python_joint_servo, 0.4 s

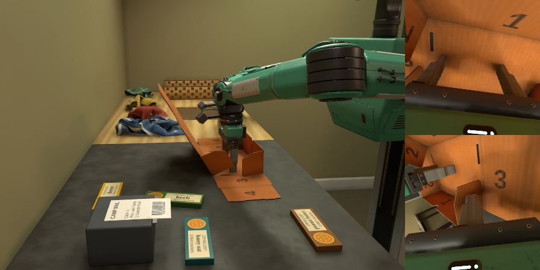R joints 64 58 -74 120 100 -49 51, 498 -121 44, 8 73 -68, 2 -68 -73, 0. L joints 97 21 -106 100 93 -75 75, 547 29 15, 1 0 -100, -4 -100 0, 90. Torso joints 515. Base. Camera 824 959 382, -20 -94 -28, -98 20 0
right.servo_j([1.119, 1.019, -1.286, 2.089, 1.737, -0.859, 0.896])
right.gripper.move(0.000)
left.servo_j([1.689, 0.369, -1.852, 1.747, 1.630, -1.314, 1.316])
left.gripper.move(0.090)
torso.move(0.515)
base.move(0.000, 0.000, 0.000)

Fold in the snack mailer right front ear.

right.servo_j([1.134, 0.918, -1.311, 2.094, 1.668, -0.871, 1.047])
left.servo_j([1.670, 0.366, -1.867, 1.742, 1.612, -1.297, 1.317])
torso.move(0.514)
